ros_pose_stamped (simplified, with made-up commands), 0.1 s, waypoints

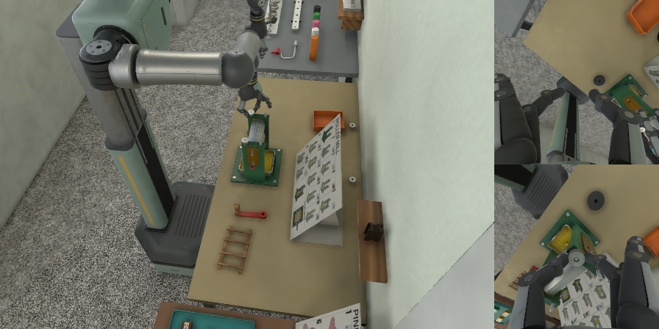R 403 72 251, 1 0 -100, 67 74 0, 20, tips 0 -20 144, 23 84 143, 0 18 146, -23 78 145. L 392 365 323, 0 -1 -100, 63 -78 0, 38, tips 0 29 145, 23 -100 131, 0 -27 147, -23 -103 129. Base. Camera 602 -990 1277, -13 61 -78, 99 15 -5
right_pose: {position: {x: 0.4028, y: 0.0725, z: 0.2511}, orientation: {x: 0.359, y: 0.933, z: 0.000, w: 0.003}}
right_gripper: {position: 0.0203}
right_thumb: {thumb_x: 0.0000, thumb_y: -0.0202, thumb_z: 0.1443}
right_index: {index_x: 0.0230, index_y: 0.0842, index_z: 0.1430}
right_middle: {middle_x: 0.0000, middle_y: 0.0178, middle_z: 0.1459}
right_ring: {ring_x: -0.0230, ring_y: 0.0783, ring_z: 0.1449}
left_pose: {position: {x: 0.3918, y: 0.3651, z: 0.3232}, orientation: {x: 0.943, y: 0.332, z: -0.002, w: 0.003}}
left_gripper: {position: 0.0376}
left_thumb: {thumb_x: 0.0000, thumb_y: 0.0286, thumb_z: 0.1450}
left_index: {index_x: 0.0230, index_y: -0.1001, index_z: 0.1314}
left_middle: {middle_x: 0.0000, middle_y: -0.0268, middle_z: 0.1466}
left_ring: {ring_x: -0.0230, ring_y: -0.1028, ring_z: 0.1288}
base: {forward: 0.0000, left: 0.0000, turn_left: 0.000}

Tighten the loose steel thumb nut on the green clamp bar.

right_pose: {position: {x: 0.4025, y: 0.0724, z: 0.2515}, orientation: {x: 0.478, y: 0.878, z: -0.001, w: 0.003}}
right_gripper: {position: 0.0060}
right_thumb: {thumb_x: 0.0000, thumb_y: -0.0074, thumb_z: 0.1396}
right_index: {index_x: 0.0230, index_y: 0.0886, index_z: 0.1400}
right_middle: {middle_x: 0.0000, middle_y: -0.0031, middle_z: 0.1370}
right_ring: {ring_x: -0.0230, ring_y: 0.0782, ring_z: 0.1450}
left_pose: {position: {x: 0.3921, y: 0.3644, z: 0.3242}, orientation: {x: 0.943, y: 0.332, z: -0.004, w: 0.006}}
left_gripper: {position: 0.0375}
left_thumb: {thumb_x: 0.0000, thumb_y: 0.0281, thumb_z: 0.1452}
left_index: {index_x: 0.0230, index_y: -0.1033, index_z: 0.1283}
left_middle: {middle_x: 0.0000, middle_y: -0.0270, middle_z: 0.1466}
left_ring: {ring_x: -0.0230, ring_y: -0.1035, ring_z: 0.1286}
base: {forward: 0.0001, left: 0.0003, turn_left: -0.001}
